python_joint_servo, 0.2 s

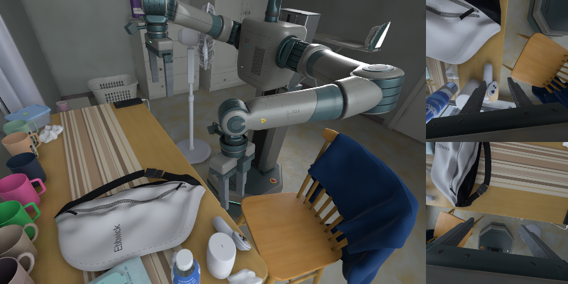R joints 107 3 -89 71 106 -97 70, 631 76 311, 0 0 -100, 0 -100 0, 128. L joints 107 61 -116 92 91 -84 -48, 605 511 130, -2 14 -99, -98 -22 -1, 60. Torso joints 632. Camera 885 787 633, -45 -64 -62, -84 54 6
right.servo_j([1.871, 0.048, -1.562, 1.247, 1.846, -1.686, 1.216])
right.gripper.move(0.128)
left.servo_j([1.862, 1.064, -2.019, 1.603, 1.584, -1.460, -0.834])
left.gripper.move(0.060)
torso.move(0.632)

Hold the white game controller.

right.servo_j([1.872, 0.048, -1.561, 1.246, 1.848, -1.688, 1.215])
left.servo_j([1.821, 1.020, -2.031, 1.518, 1.563, -1.403, -1.048])
torso.move(0.631)
